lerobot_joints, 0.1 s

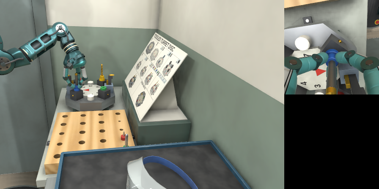R joints -45 4 113 -39 -99 -121, 365 187 979, 2 1 -100, -89 45 -1, 15, tips 0 -15 152, 14 8 152, -14 8 153. Torso joints 823. Base. Camera 636 -767 1387, 3 91 -42, 100 0 6
{"j1.pos": -44.9, "j2.pos": 4.2, "j3.pos": 113.2, "j4.pos": -38.7, "j5.pos": -99.3, "j6.pos": -120.5, "grip.pos": 10, "thumb_x.pos": 0.0, "thumb_y.pos": -15.4, "thumb_z.pos": 152.1, "index_x.pos": 14.2, "index_y.pos": 8.2, "index_z.pos": 152.0, "middle_x.pos": -13.7, "middle_y.pos": 7.9, "middle_z.pos": 152.6, "t1.pos": 822.5, "forward.pos": 0.0, "left.pos": 0.0, "turn_left.pos": 0.0}

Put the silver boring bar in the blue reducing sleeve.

{"j1.pos": -44.9, "j2.pos": 4.1, "j3.pos": 113.4, "j4.pos": -38.5, "j5.pos": -99.1, "j6.pos": -120.9, "grip.pos": 0, "thumb_x.pos": 0.0, "thumb_y.pos": -12.4, "thumb_z.pos": 151.1, "index_x.pos": 10.2, "index_y.pos": 5.2, "index_z.pos": 150.0, "middle_x.pos": -8.7, "middle_y.pos": 4.9, "middle_z.pos": 150.6, "t1.pos": 822.5, "forward.pos": 0.2, "left.pos": 0.0, "turn_left.pos": 0.0}
